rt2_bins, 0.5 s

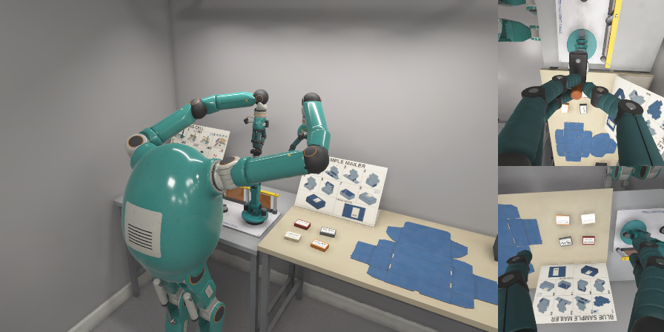R 306 -426 447, -1 1 -100, 0 100 1, 126, tips 0 -75 146, 12 74 147, -12 74 147. L 417 -152 411, -2 -1 -100, 100 -1 -2, 4, tips 0 10 145, 12 -8 147, -12 -15 147. Base. Camera -967 -866 985, 80 45 -40, 49 -87 1

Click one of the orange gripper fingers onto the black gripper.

0 128 128 128 128 128 128 0 128 128 128 128 128 128 128 128 128 132 159 151 127 132 164 192 128 137 128 128 117 128 128 120 128 128 128 128
